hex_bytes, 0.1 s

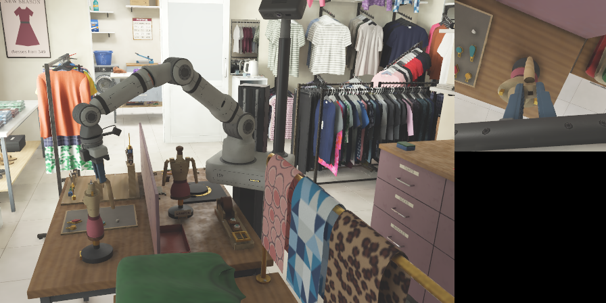R -421 486 1274, 10 99 10, 65 1 -76, 17. Base. Camera 786, 1 29 96, 100 -2 0

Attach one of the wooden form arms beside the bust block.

8297E4801844807615FFF800800800
